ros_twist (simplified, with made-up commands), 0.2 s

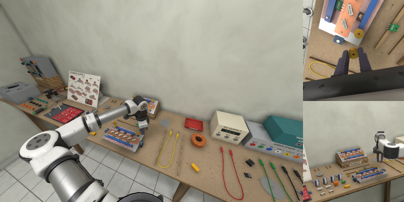R 667 -70 95, 0 0 -100, 100 4 0, 22. Base. Camera 255 -22 632, 78 -21 -59, -25 -97 0

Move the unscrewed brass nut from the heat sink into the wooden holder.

twist: {linear: {x: 0.094, y: -0.153, z: -0.107}, angular: {x: -0.03, y: 0.01, z: -0.53}}
gripper: {position: 0.000}
cmd_vel: {linear: {x: 0.000, y: 0.000}, angular: {z: 0.00}}
